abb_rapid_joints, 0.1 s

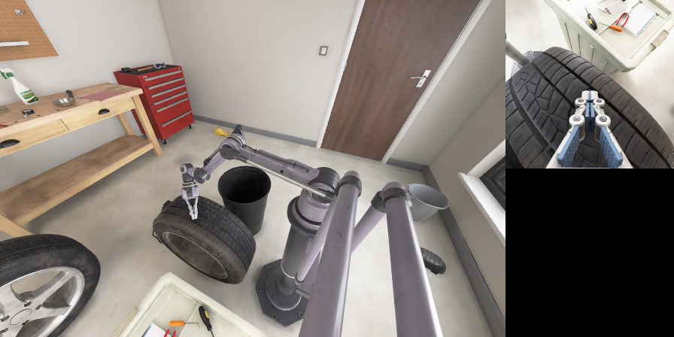R joints 3 83 138 29 113 48, 514 83 672, -36 46 -81, 72 69 7, 0. Camera 36 403 1396, 33 -69 -64, -90 -43 0
MoveAbsJ [2.5,82.7,138.4,28.9,112.5,48.5], vmax, fine, tool0;
g_MoveTo 0.0;

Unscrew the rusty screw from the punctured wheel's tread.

MoveAbsJ [2.3,83.7,138.4,27.1,111.9,47.0], vmax, fine, tool0;
